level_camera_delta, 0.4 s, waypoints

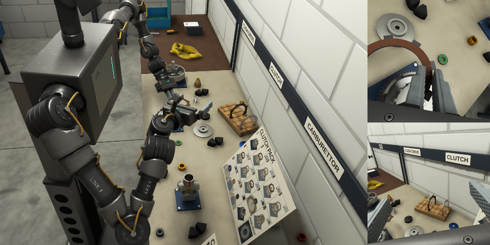R 57 667 889, 55 7 83, 83 -15 -54, 110. L -25 956 1263, 44 66 -60, -61 -27 -74, 11. Base. Camera 1105, 2 65 76, 100 -3 0

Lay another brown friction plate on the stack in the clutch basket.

R500500500 L431540483516538477495
